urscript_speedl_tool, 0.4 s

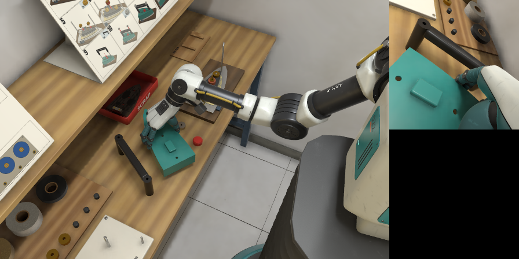R -92 963 711, 1 100 -1, -86 0 -51, 89, tips 14 -4 125, 24 102 125, 6 98 126, -10 41 57, -22 41 52. Base. Camera 1035, 1 79 61, 100 -1 0

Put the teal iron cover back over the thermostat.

speedl(in_tool([-0.077, -0.114, -0.127, -0.02, 0.09, 0.43]), a=5)
rq_move(57)
set_thumb([0.000, 0.000, 0.000])
set_index([0.000, 0.000, 0.000])
set_middle([0.000, 0.000, 0.000])
set_ring([0.001, 0.003, -0.003])
set_little([0.000, 0.000, 0.000])
set_base([0.000, 0.000, 0.000])
